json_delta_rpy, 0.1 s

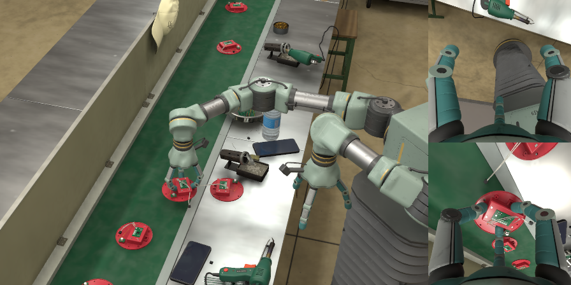R 567 -495 77, 2 2 -100, 31 95 2, 49, tips 0 -32 146, 28 15 146, -29 16 146. L 427 -37 309, 0 0 -100, 0 -100 0, 142, tips 0 82 147, 71 -41 147, -71 -41 147. Camera 1230 785 1402, -40 -67 -63, -86 50 2

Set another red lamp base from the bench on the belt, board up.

{"right": {"position": {"x": 5.0, "y": -4.7, "z": -3.4}, "rotation": {"roll": -0.1, "pitch": -0.1, "yaw": -4.0}, "grip": 0.24}}
